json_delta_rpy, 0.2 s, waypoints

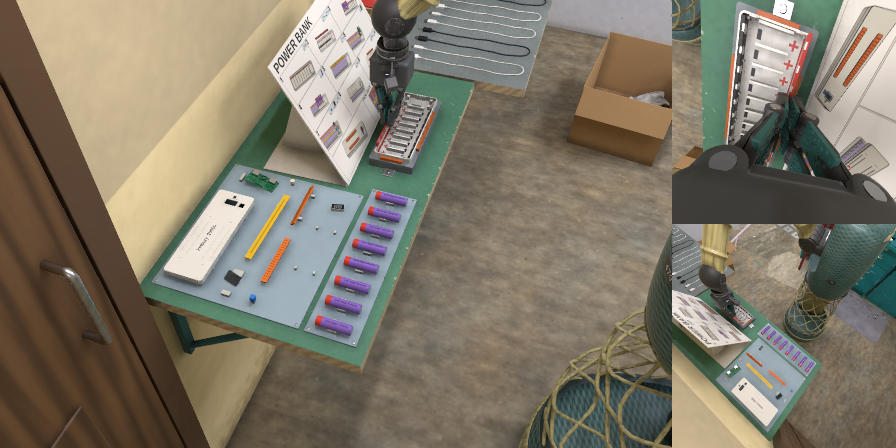R 660 -440 64, 0 0 -100, 96 -28 0, 3. Camera 650 665 926, 8 -67 -74, -100 -9 -3

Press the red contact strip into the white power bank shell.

{"arm": {"position": {"x": 0.4, "y": 0.4, "z": -5.0}, "rotation": {"roll": -0.3, "pitch": -0.2, "yaw": 0.0}, "grip": 0.00}}
